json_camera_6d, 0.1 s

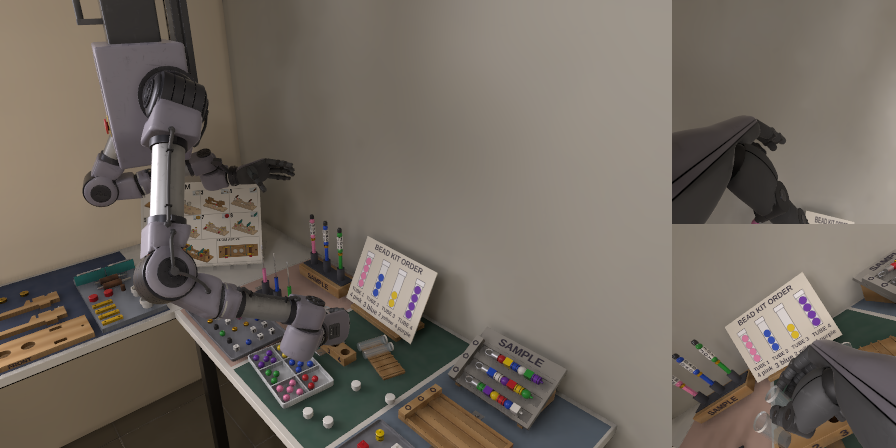R -25 233 1226, -25 1 97, 97 -2 25, 16, tips 15 30 124, 22 61 125, 5 61 125, -12 43 56, -28 40 51. L -181 -142 1455, 76 43 -49, -64 62 -45, 96, tips 15 12 123, 26 -105 124, 5 -106 125, -16 -106 121, -40 -102 103. Base. Camera 1560, -3 -91 -41
{"right": {"position": [-0.025, 0.233, 1.226], "rotation": [-0.024, -1.000, 0.001, 0.967, -0.023, 0.254], "gripper": 0.016, "thumb": [0.015, 0.030, 0.124], "index": [0.022, 0.061, 0.125], "middle": [0.005, 0.061, 0.125], "ring": [-0.012, 0.043, 0.056], "little": [-0.028, 0.040, 0.051]}, "left": {"position": [-0.181, -0.142, 1.455], "rotation": [-0.110, -0.653, -0.750, -0.640, 0.624, -0.449], "gripper": 0.096, "thumb": [0.015, 0.012, 0.123], "index": [0.026, -0.105, 0.124], "middle": [0.005, -0.106, 0.125], "ring": [-0.016, -0.106, 0.121], "little": [-0.040, -0.102, 0.103]}, "base": [0.000, 0.000, 0.000]}

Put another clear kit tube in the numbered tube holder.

{"right": {"position": [-0.023, 0.233, 1.231], "rotation": [-0.024, -1.000, 0.002, 0.967, -0.023, 0.254], "gripper": 0.001, "thumb": [0.016, 0.043, 0.121], "index": [0.021, 0.055, 0.123], "middle": [0.005, 0.054, 0.122], "ring": [-0.012, 0.043, 0.056], "little": [-0.028, 0.040, 0.051]}, "left": {"position": [-0.181, -0.142, 1.455], "rotation": [-0.110, -0.653, -0.749, -0.640, 0.623, -0.449], "gripper": 0.096, "thumb": [0.015, 0.012, 0.123], "index": [0.026, -0.105, 0.124], "middle": [0.005, -0.106, 0.125], "ring": [-0.016, -0.106, 0.121], "little": [-0.040, -0.102, 0.103]}, "base": [0.000, 0.000, 0.000]}
